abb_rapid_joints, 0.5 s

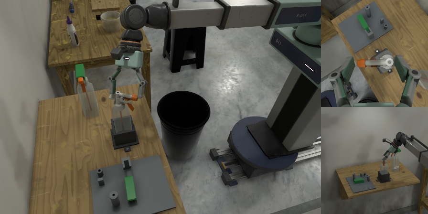R joints -4 96 169 168 30 -78 123, 901 166 1035, 26 51 -82, 86 -51 -5, 81. Torso joints 654. Camera 954 719 1543, -20 -67 -72, -96 28 1
MoveAbsJ [-3.6,95.6,168.8,168.3,30.4,-77.9,123.3], vmax, fine, tool0;
g_MoveTo 80.6;
Set_torso [653.8];

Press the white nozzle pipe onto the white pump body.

MoveAbsJ [-2.8,96.8,165.8,165.4,30.4,-78.1,124.3], vmax, fine, tool0;
g_MoveTo 83.0;
